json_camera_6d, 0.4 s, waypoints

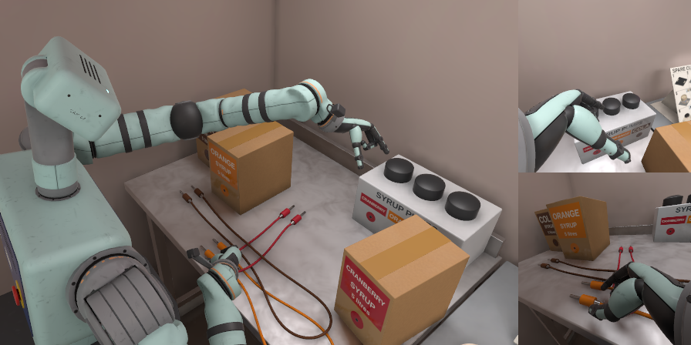R -104 206 1060, -52 15 84, 75 -40 53, 18, tips 13 18 104, 13 61 105, 5 37 63. L 256 -35 962, 43 90 2, -77 38 -52, 54, tips 13 6 105, 13 -84 105, 5 -37 62. Base. Camera 828, 0 -80 -60
{"right": {"position": [-0.104, 0.206, 1.060], "rotation": [-0.414, -0.906, -0.092, 0.748, -0.395, 0.534], "gripper": 0.018, "thumb": [0.013, 0.018, 0.104], "index": [0.013, 0.061, 0.105], "middle": [0.005, 0.037, 0.063]}, "left": {"position": [0.256, -0.035, 0.962], "rotation": [0.472, -0.210, -0.856, -0.769, 0.377, -0.516], "gripper": 0.054, "thumb": [0.013, 0.006, 0.105], "index": [0.013, -0.084, 0.105], "middle": [0.005, -0.037, 0.062]}, "base": [0.000, 0.000, 0.000]}

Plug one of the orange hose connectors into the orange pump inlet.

{"right": {"position": [-0.117, 0.214, 1.082], "rotation": [-0.405, -0.909, -0.098, 0.752, -0.392, 0.530], "gripper": 0.018, "thumb": [0.013, 0.018, 0.105], "index": [0.012, 0.060, 0.105], "middle": [0.005, 0.037, 0.063]}, "left": {"position": [0.255, -0.035, 0.962], "rotation": [0.462, -0.211, -0.861, -0.776, 0.375, -0.508], "gripper": 0.054, "thumb": [0.013, 0.006, 0.105], "index": [0.013, -0.085, 0.105], "middle": [0.005, -0.037, 0.062]}, "base": [0.000, 0.000, -0.001]}
